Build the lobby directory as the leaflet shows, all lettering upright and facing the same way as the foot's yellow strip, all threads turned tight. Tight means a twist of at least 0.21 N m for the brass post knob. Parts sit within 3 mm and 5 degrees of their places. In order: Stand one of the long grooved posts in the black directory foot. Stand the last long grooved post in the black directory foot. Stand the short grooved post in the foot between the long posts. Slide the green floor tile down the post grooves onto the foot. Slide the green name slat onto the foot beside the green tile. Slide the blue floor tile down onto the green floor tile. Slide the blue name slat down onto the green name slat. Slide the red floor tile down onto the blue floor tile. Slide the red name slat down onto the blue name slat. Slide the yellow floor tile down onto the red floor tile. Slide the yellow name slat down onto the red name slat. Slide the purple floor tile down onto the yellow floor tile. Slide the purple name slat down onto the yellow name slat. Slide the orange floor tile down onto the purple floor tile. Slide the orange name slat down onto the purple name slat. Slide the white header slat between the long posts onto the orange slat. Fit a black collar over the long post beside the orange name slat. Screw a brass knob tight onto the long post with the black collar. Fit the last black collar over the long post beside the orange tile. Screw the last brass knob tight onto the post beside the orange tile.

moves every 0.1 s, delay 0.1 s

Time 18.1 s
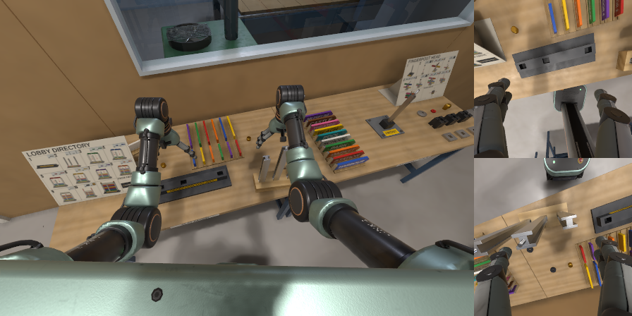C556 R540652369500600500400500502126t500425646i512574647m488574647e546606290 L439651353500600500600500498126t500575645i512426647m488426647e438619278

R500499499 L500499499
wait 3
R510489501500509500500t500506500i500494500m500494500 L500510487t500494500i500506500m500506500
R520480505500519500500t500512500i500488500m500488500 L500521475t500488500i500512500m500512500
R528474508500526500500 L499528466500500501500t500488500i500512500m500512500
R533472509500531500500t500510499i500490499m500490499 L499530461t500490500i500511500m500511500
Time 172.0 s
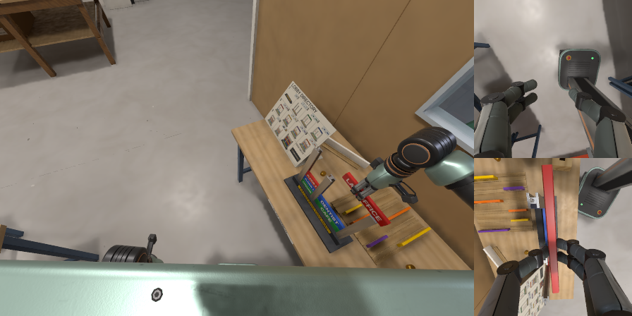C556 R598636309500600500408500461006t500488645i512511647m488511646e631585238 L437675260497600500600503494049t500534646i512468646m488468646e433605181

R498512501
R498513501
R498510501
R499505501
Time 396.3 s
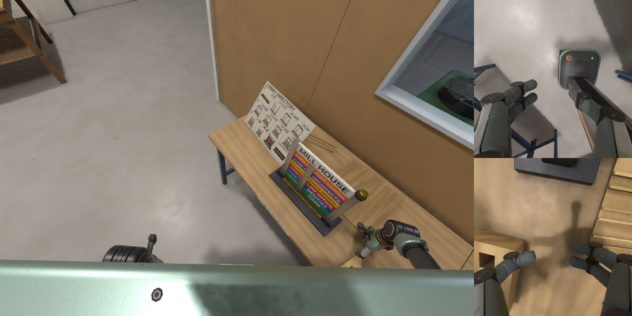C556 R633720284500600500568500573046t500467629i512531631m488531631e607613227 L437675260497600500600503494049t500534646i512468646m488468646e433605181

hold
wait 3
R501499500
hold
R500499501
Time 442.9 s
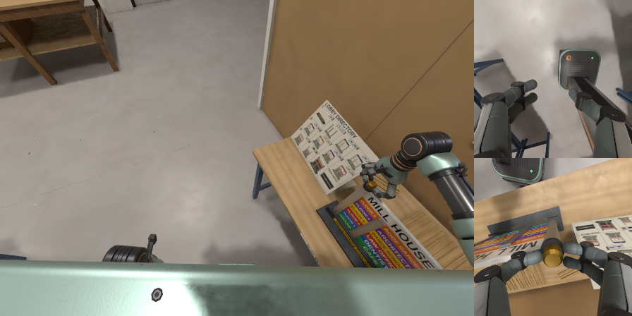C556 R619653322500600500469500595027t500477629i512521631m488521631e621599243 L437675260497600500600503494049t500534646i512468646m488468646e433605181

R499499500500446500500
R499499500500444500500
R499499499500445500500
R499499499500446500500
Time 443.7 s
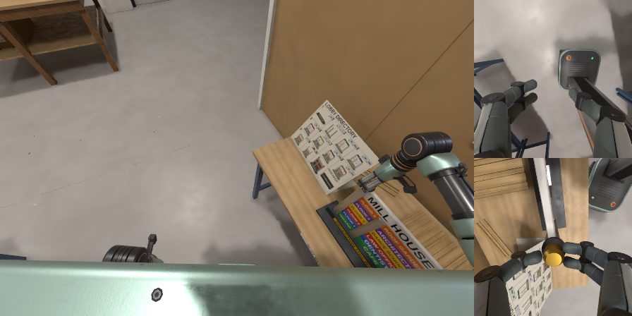C556 R619653323500600500405500469027t500477629i512521631m488521631e621599243 L437675260497600500600503494049t500534646i512468646m488468646e433605181

R499499500500446500500t500504500i500497500m500497500
R499499499500446499500t500506500i500495500m500495500
R498499500500450499500m500495500
R499499500500487500500t500499500i500500499m500495500
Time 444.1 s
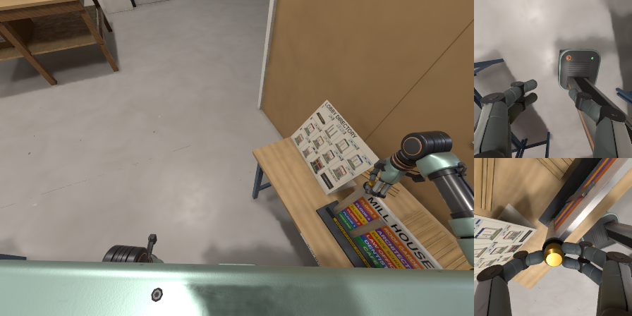C556 R619653323500600500466500406021t500480630i512519631m488519631e621599244 L437675259497600500600503494049t500534646i512468646m488468646e433605181

R500499499500529500500t500500499i500498499m500499499
R500500499500550500500t500503498i500497498m500497498
R499500499500555500500t500507496i500495498m500497497
R499499499500556500500t500506497
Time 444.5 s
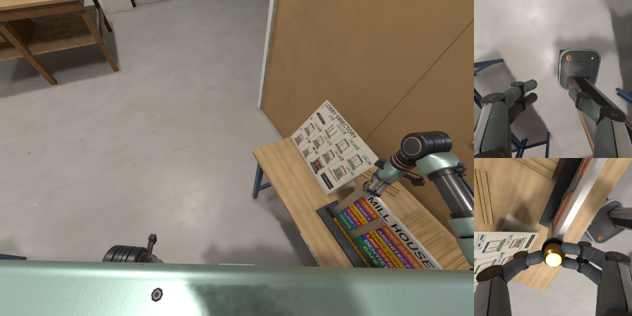C556 R619653323500600500431500427020t500480629i512518630m488517630e621600244 L437675260497600500600503494049t500534646i512468646m488468646e433605181

R499498499500556500500t500506497i500494498m500495498
R499498499500556500500
R499498499500555500500t500506498
R499498499500555499500
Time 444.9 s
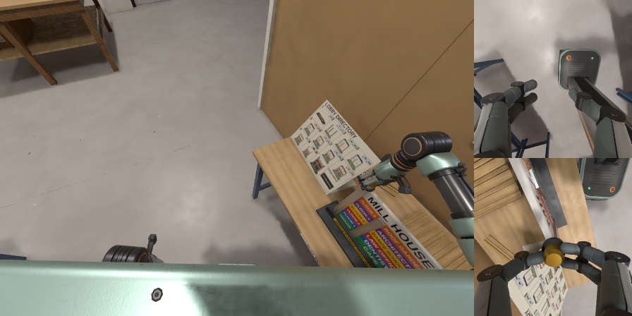C556 R619653323500600500400500502019t500481629i512518630m488517630e621599244 L437675259497600500600503494049t500534646i512468646m488468646e433605181

R499499498500555499500
R499499499500555500500
R499499499500556500500
R498499499500556500500
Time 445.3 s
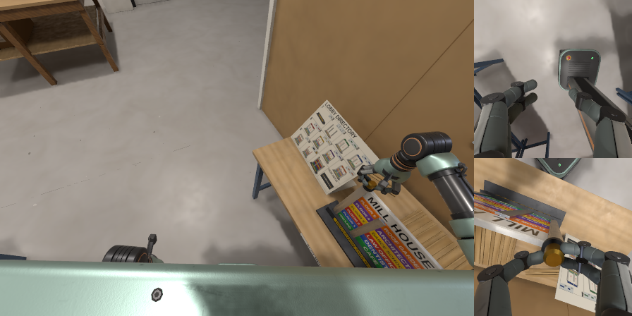C556 R619653322500600500435500576019t500481629i512518630m488517630e621599243 L437675260497600500600503494049t500534646i512468646m488468646e433605181

R498499499500554500500
R499499499500555500500
R499499499500555500500
R498499499500555500500
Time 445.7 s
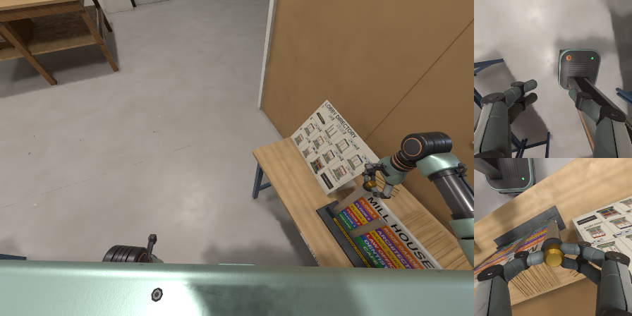C556 R619653322500600500512500599019t500481629i512518630m488517630e621599243 L437675260497600500600503494049t500534646i512468646m488468646e433605181

R498499500500556499500
R498499500500554499500
R499499500500554500500
R499499500500554500500
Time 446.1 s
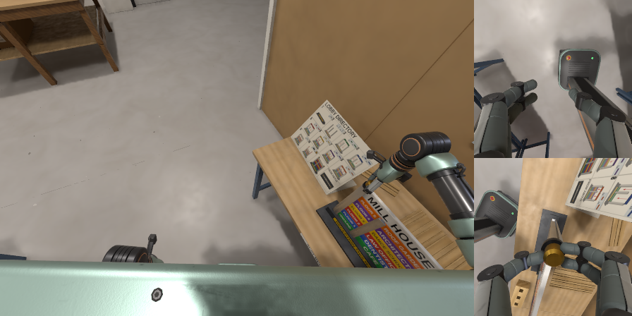C556 R618653322500600500581500558019t500481629i512518630m488517630e621600243 L437675260497600500600503494049t500534646i512468646m488468646e433605181

R499499500500556500500
R499499500500556500500
R499499500500556500500
R499499500500555500500
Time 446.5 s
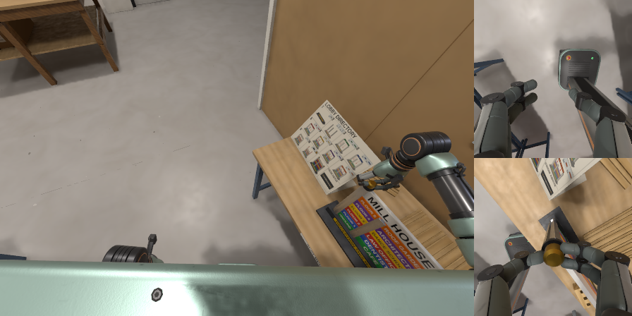C556 R618653323500600500598500478019t500481629i512518630m488517630e621600244 L437675260497600500600503494049t500534646i512468646m488468646e433605181

R499499500500554500500
R500499500500555500500
R500499500500553499500
R499499499500534499500
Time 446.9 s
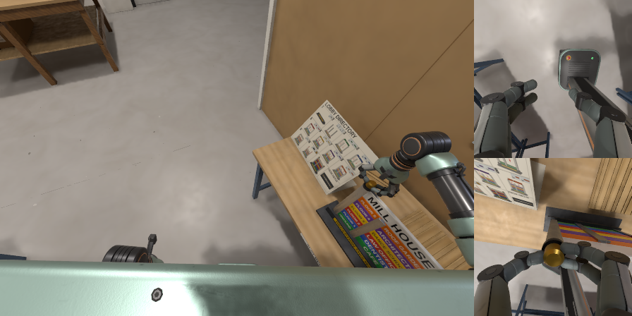C556 R619653323500600500550500413019t500481629i512518630m488517630e621600244 L437675260497600500600503494049t500534646i512468646m488468646e433605181

R499499499500513500500
hold
hold
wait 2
Rt500505497i500495498m500496498
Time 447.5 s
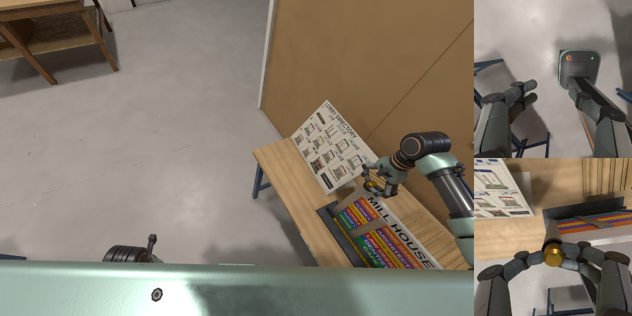C556 R619653323500600500531500405019t500481629i512518630m488517630e621600244 L437675260497600500600503494049t500534646i512468646m488468646e433605181

Rt500502499i500498499m500499499
Rt500499500i500501500m500501500
Rt500498500i500502500m500502500
Rt500497500i500503500m500503500
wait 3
R499498499500499500500
R498498499500481500500
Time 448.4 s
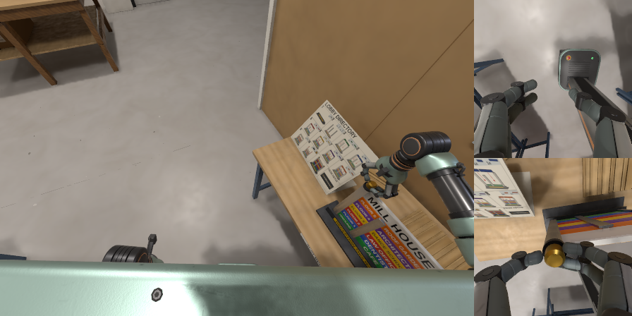C556 R619653323500600500531500405026t500478629i512521631m488520630e621600244 L437675260497600500600503494049t500534646i512468646m488468646e433605181

R498499499500459500500
R499499499500449500500
R499499499500446500500
R499499499501445500500
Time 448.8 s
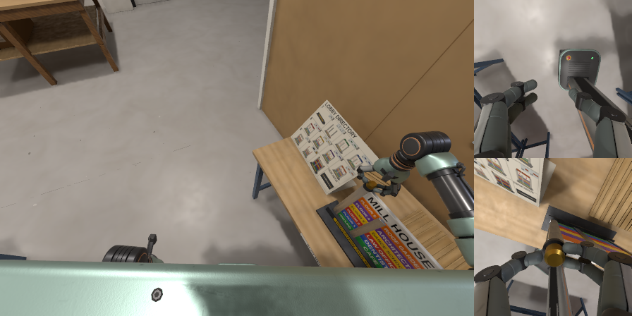C556 R619653323500600499580500440026t500478629i512521631m488521630e621600244 L437675260497600500600503494049t500534646i512468646m488468646e433605181

R499499499501445500500
R499499499500444500500
R499499499500445500500
R499499499500445500500m500501500
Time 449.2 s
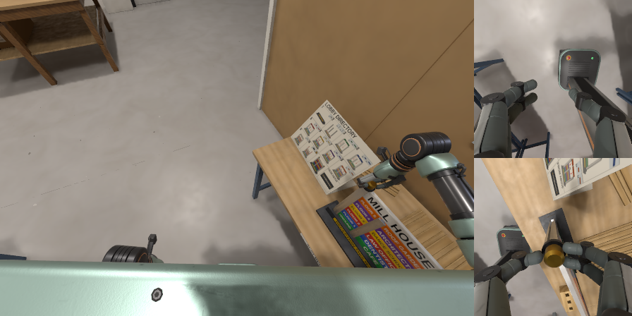C556 R618653323500600500600500508026t500478629i512521631m488521630e621600243 L437675260497600500600503494049t500534646i512468646m488468646e433605181

R500499499500446500500
R500499499500444500500
R500498499500444500500
R499498499500445500500
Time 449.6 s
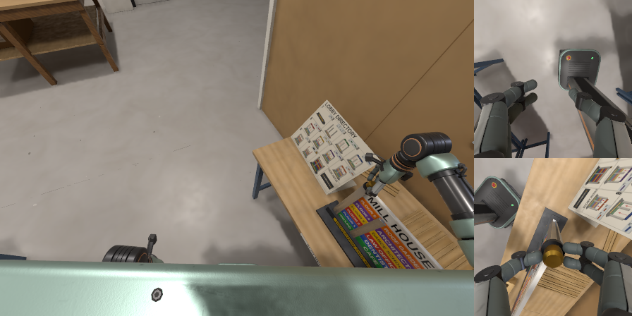C556 R619653322500600500552500585027t500477629i512521631m488521631e621599243 L437675260497600500600503494049t500534646i512468646m488468646e433605181

R499499499500445500500
R500499499500445500500
R500499500500444500500
R499499500500445500500
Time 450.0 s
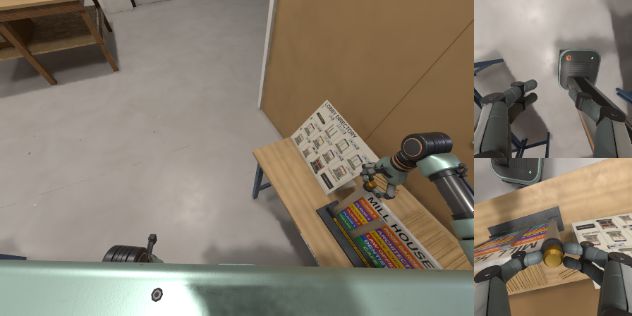C556 R619653322500600500471500596027t500477629i512521631m488521631e622599243 L437675260497600500600503494049t500534646i512468646m488468646e433605181

R499499500500446500500
R500499500500446500500
R500499500501445500500
R499499500501445500500
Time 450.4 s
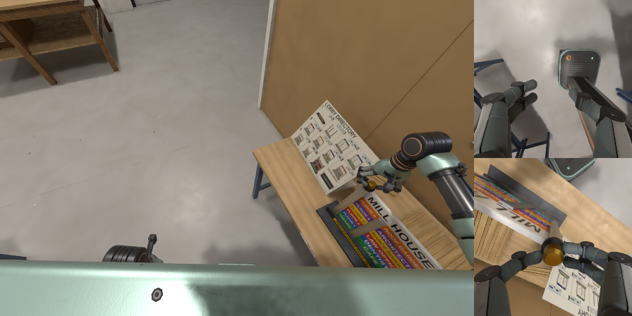C556 R619653323500600500410500543027t500477629i512521631m488521631e621599243 L437675260497600500600503494049t500534646i512468646m488468646e433605181

R499499499500446499500
R499499500500446499500
R499498500500444500500
R499499500500445500500
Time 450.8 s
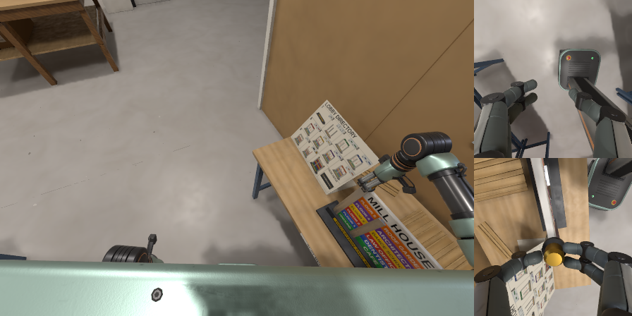C556 R619653323500600500404500473027t500477629i512521631m488521631e621599243 L437675260497600500600503494049t500534646i512468646m488468646e433605181

R499499500500446500500t500503500i500497500m500498500
R498499500500445500500t500505500i500495500m500495500
R498499499500448500500
R499499499500482500500t500499500i500499500m500495500
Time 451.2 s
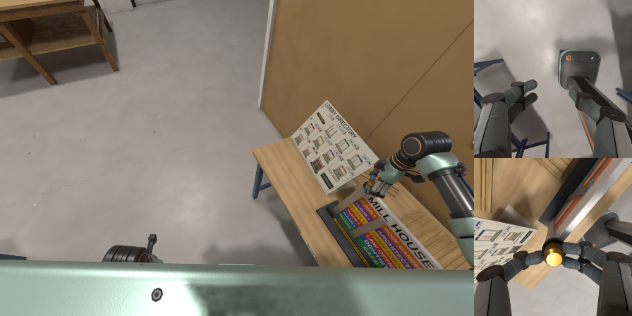C556 R619653323500600500464500407022t500480629i512519631m488519631e621600244 L437675260497600500600503494049t500534646i512468646m488468646e433605181

R499499499500526500500t500500499i500499499m500500499
R499499499500549499500t500502498i500497498m500498498
R500499499500554499500t500506497i500495498m500497498
R500499499500555500500m500495498
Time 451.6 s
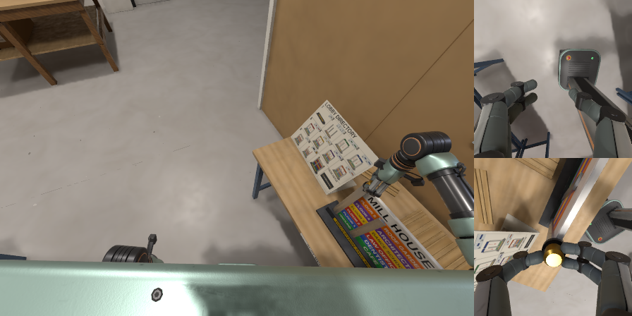C556 R619653323500600500433500426021t500480629i512518630m488518630e621600244 L437675260497600500600503494049t500534646i512468646m488468646e433605181

R499499499500556500500t500506498
R499499499500555500500i500496498m500494498
R499499499500555500500t500506498
R499499499500554500500i500495498
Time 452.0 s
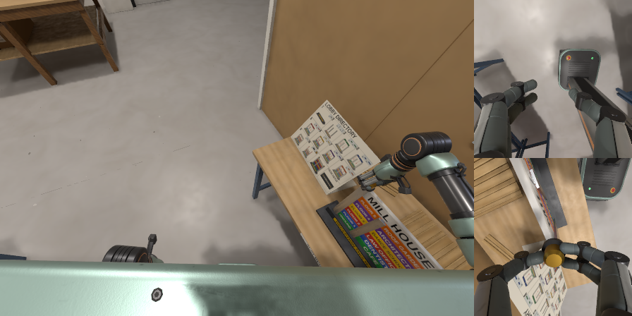C556 R619653323500600500400500501019t500481629i512517630m488518630e621600244 L437675260497600500600503494049t500534646i512468646m488468646e433605181

R499499499500555500500
R499499499500556500500
R499499499500555500500
R499499499500555500500
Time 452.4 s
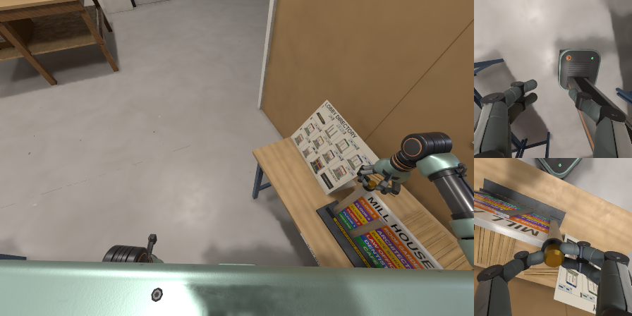C556 R619653322500600500426500567019t500481629i512517630m488518630e621599243 L437675260497600500600503494049t500534646i512468646m488468646e433605181

R498499499500556500500
R498499499500556500500
R498499499500555500500
R499499499500555500500
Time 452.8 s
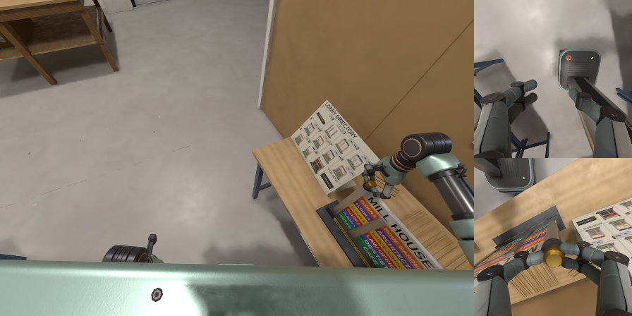C556 R619653322500600500510500600019t500481629i512517630m488518630e621599243 L437675260497600500600503494049t500534646i512468646m488468646e433605181

R499499500500556500500
R499499500500555500500
R498499500500555500500
R499499500500554500500
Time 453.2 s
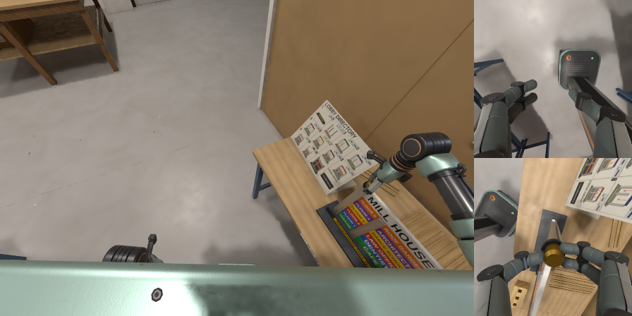C556 R619653322500600500581500559019t500481629i512517630m488518630e621599243 L437675260497600500600503494049t500534646i512468646m488468646e433605181

R499499500500555500500
R499499500500555500500
R499499500500555500500
R499499500500554500500
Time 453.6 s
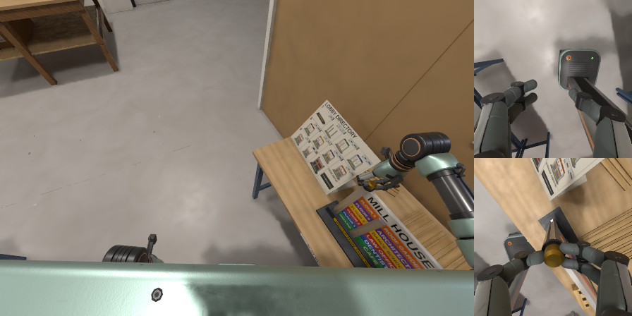C556 R618653323500600500598500480019t500481629i512517630m488518630e621600243 L437675260497600500600503494049t500534646i512468646m488468646e433605181

R499499500500556500500
R499499500500556500500
R499499500500553500500
R499499500500537500500
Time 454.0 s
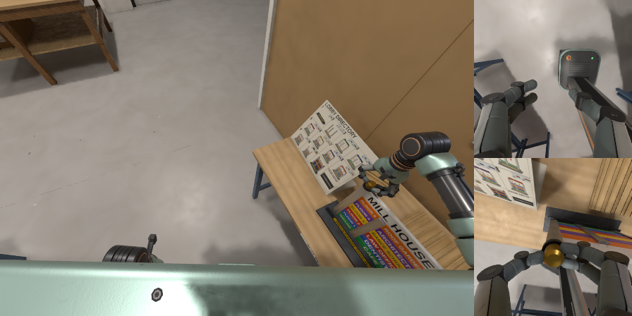C556 R619653323500600500551500414019t500481629i512517630m488518630e621600244 L437675260497600500600503494049t500534646i512468646m488468646e433605181

hold
R499499499500502500500
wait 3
Rt500505498i500496499m500495498
Rt500502499i500499499m500498499
Rt500499500i500501500m500501500
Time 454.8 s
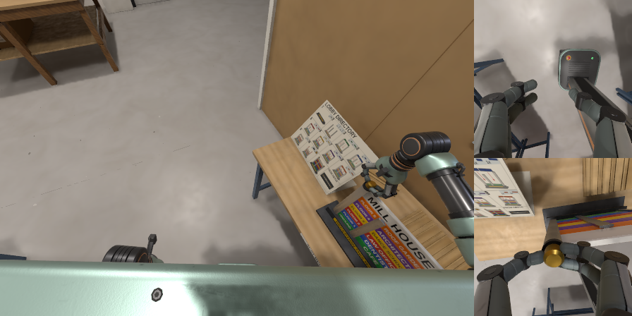C556 R619653323500600500531500405021t500480629i512518631m488519631e621600244 L437675260497600500600503494049t500534646i512468646m488468646e433605181

Rt500498500i500502500m500502500
Rt500497500i500503500m500503500
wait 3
R499499500500498500500
R499499500500480500500
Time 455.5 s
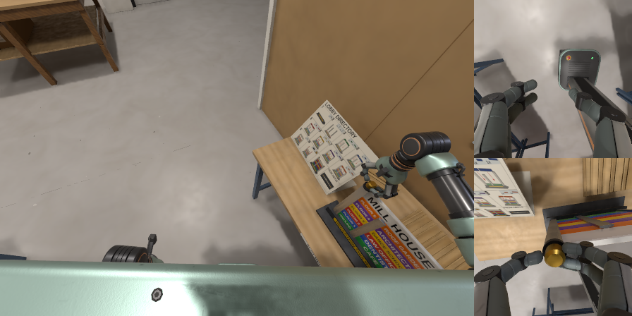C556 R619653323500600500531500405026t500477629i512521631m488521631e621600244 L437675260497600500600503494049t500534646i512468646m488468646e433605181

R499499499501458500500
R499499499501448500500
R499499499500446499500
R499498499500444499500i500501500
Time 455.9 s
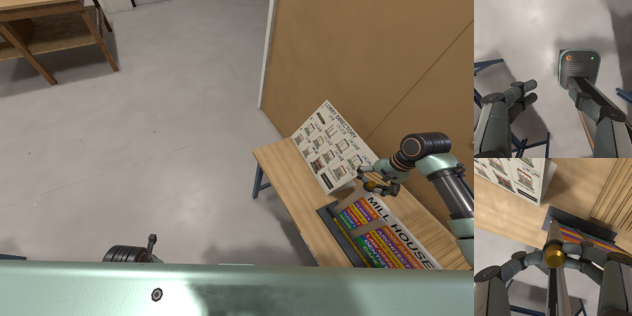C556 R619653323500600500581500441026t500477629i512521631m488521631e621600244 L437675260497600500600503494049t500534646i512468646m488468646e433605181

R498498499500445500500
R499499499500445500500
R499499499500445500500
R500499498500445500500
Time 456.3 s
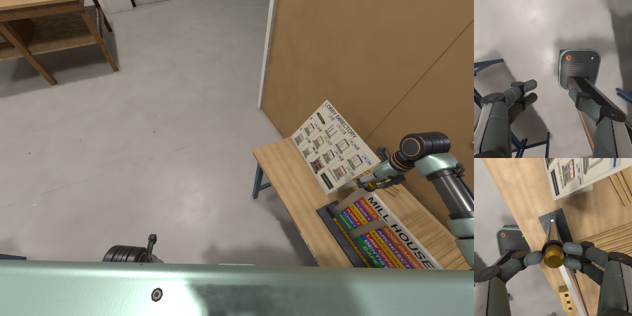C556 R618653323500600500598500520027t500477629i512522631m488521631e621600243 L437675259497600500600503494049t500534646i512468646m488468646e433605181

R500499498500446500500
R499499499500445500500
R499499499500445500500
R500499499500446500500
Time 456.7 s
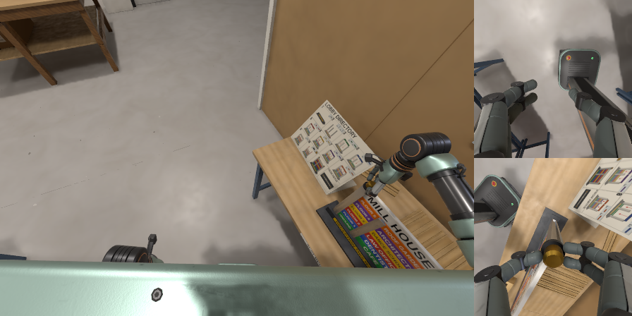C556 R618653322500600500560500580027t500477629i512522631m488521631e621600243 L437675260497600500600503494049t500534646i512468646m488468646e433605181

R500499499500446500500
R500499500500446500500
R500499500500446500500
R499498500500444500500
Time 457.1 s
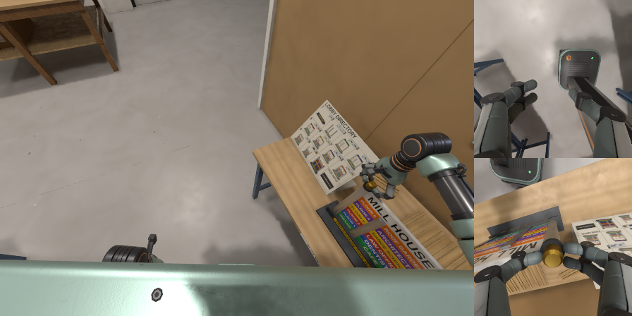C556 R619653322500600500471500596027t500477629i512522631m488521631e621599243 L437675260497600500600503494049t500534646i512468646m488468646e433605181

R499498499500446500500
R499499500500445500500
R500499500500445500500
R499499500500446500500
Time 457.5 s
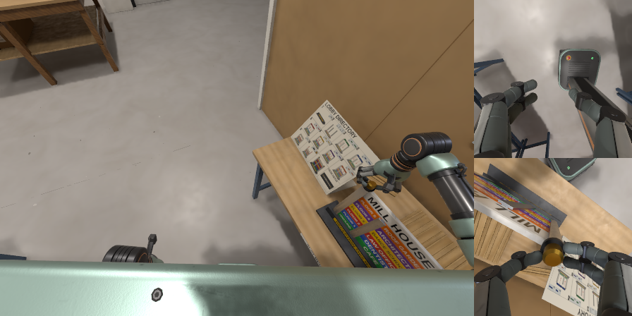C556 R619653323500600500410500543027t500477629i512522631m488521631e621599243 L437675260497600500600503494049t500534646i512468646m488468646e433605181

R499499500501446500500t500504500i500496500m500497500
R499499500501445500500t500505500i500495500m500495500
R499499499500448499500i500495500
R499499499500466499500t500499500i500499500m500495500
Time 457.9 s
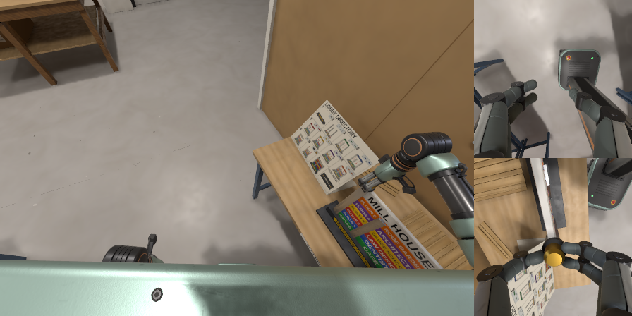C556 R619653323500600500407500464021t500480629i512519631m488519631e621599243 L437675260497600500600503494049t500534646i512468646m488468646e433605181

R499499500500487500500t500504498i500495498m500497498
Rt500511494i500490495m500492496
Rt500515491i500488493m500491494
Rt500511494i500491495m500492496
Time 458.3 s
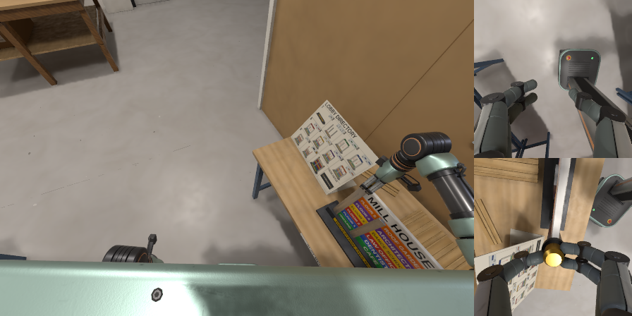C556 R619653323500600500416500445019t500481629i512518631m488516630e621600244 L437675259497600500600503494049t500534646i512468646m488468646e433605181

R499498499500503500500t500512494i500489495m500490496
R499498499500519500500i500488495
R499498499500537499500t500513493m500490495
R499498499500544499500i500488494m500489495
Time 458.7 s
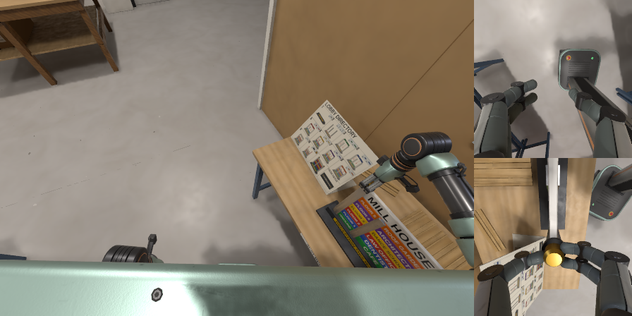C556 R619653323499600500407499463019t500481629i512518631m488517631e621600244 L437675259497600500600503494049t500534646i512468646m488468646e433605181

R499498499500545500500t500514492i500487493m500489494
R499498499500545500500t500515491i500486492m500488493
R499498499500546499500
R499498499500545499500t500516490i500485492m500487493
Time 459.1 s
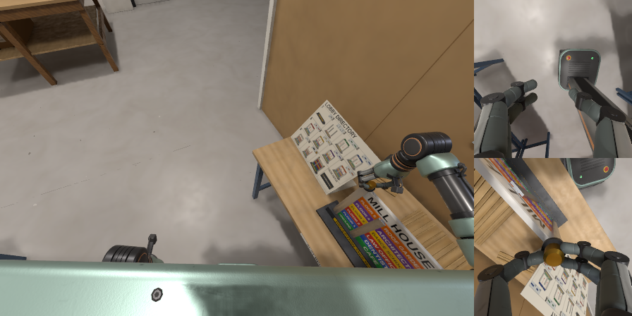C556 R619653323499600500405500531019t500481629i512518631m488517631e621599243 L437675259497600500600503494049t500534646i512468646m488468646e433605181

R498498498500543500500t500517490m500486493
R498498498500535500500
R499498499500525499500
R499498499500520499500
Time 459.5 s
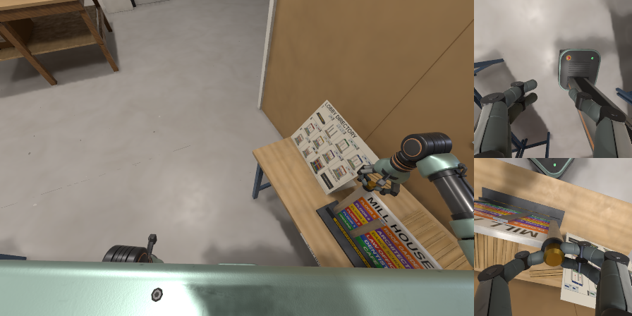C556 R619653322500600500436500577018t500481629i512518631m488517631e621599243 L437675259497600500600503494049t500534646i512468646m488468646e433605181

R499498499500519500500
R499498499500519500500
R498498499500518500500
R498498499500518500500
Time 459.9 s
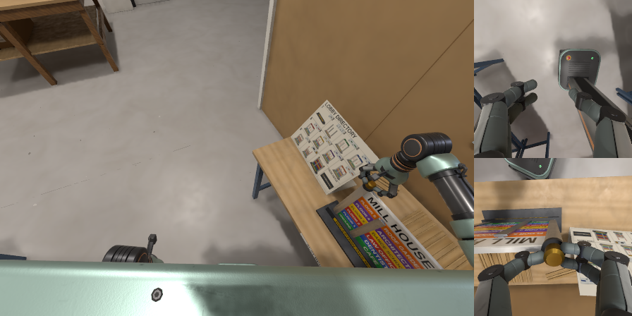C556 R619653322500600500462500592018t500482629i512518631m488517631e621599243 L437675259497600500600503494049t500534646i512468646m488468646e433605181

R499498499500519500500
R499498499500519500500
R498498499499518500500
R498498499499518499500
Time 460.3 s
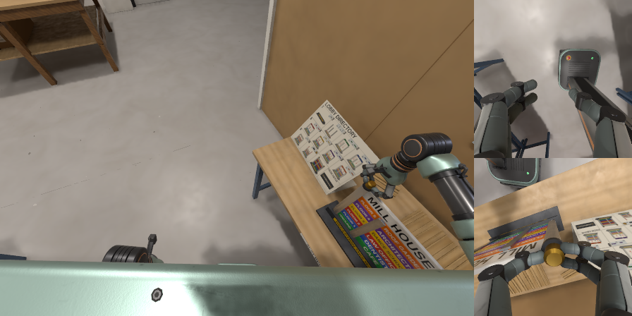C556 R619653322500600500489500599018t500482629i512518631m488517631e622599243 L437675259497600500600503494049t500534646i512468646m488468646e433605181

R499498499500519499500
R499499499500519500500
R499498499500518500500
R498498499500519500500
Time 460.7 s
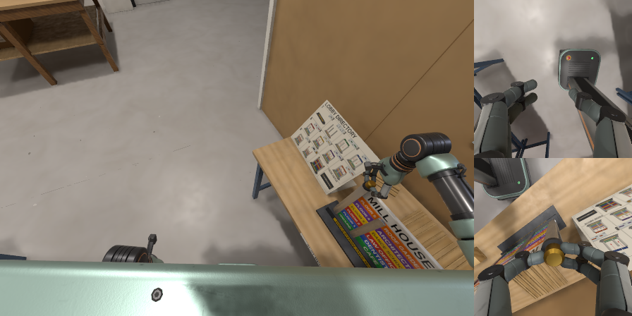C556 R619653322500600500518500598018t500482629i512518631m488517631e621599243 L437675259497600500600503494049t500534646i512468646m488468646e433605181

R498498499500518500500
R499498499500518500500
R499498499500519500500
R498498499500519500500
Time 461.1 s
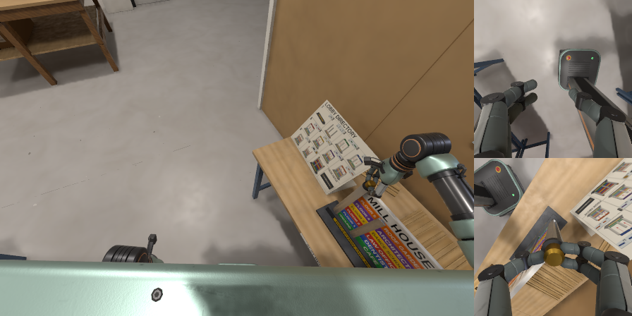C556 R619653322500600500545500589018t500482629i512518631m488517631e621599243 L437675259497600500600503494049t500534646i512468646m488468646e433605181

R498498499499518500500
R499498499499519500500
R499498500500519500500
R498498500500518500500
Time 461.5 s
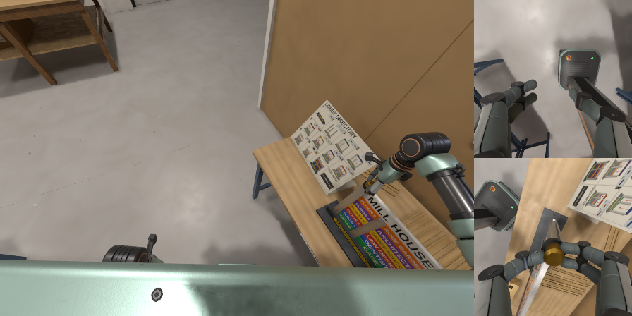C556 R619653322500600500569500573018t500482629i512518631m488517631e621600243 L437675259497600500600503494049t500534646i512468646m488468646e433605181

R498498499500519500500
R499498499500519501500
R499498499500519501500
R499498499500519500500
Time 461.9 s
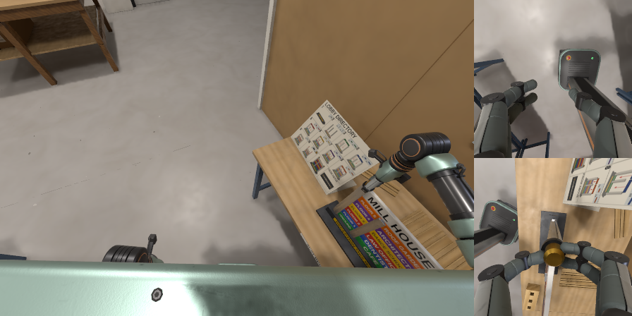C556 R618653322500600500586500550018t500482629i512518631m488517631e621600243 L437675259497600500600503494049t500534646i512468646m488468646e433605181

R498498500500518500500
R498498500500519500500
R498498500500518500500
R498498499500519500500
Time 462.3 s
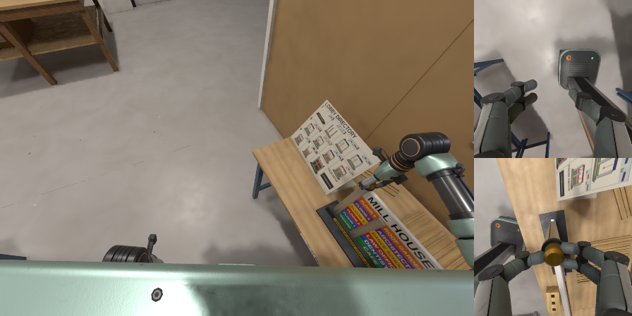C556 R618653323500600500597500524018t500482629i512518631m488517631e621600243 L437675259497600500600503494049t500534646i512468646m488468646e433605181

R499498499500519501500
R499498499500519501500
R499498500500519500500
R498498500500518500500
